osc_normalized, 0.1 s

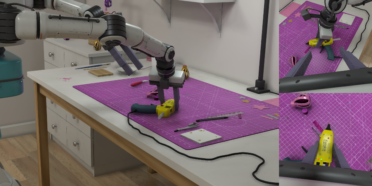R 699 -141 771, 32 28 -91, 63 -77 -1, 45. L 574 -73 922, 41 -50 -76, -78 -63 0, 98. Camera -322 -1575 1310, 50 82 -27, 85 -52 1

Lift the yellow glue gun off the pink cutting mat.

[-0.001, 0.000, 0.022, 0.000, 0.000, 0.000, 0.60, 0.000, 0.000, 0.000, 0.000, 0.000, 0.000, -0.53]
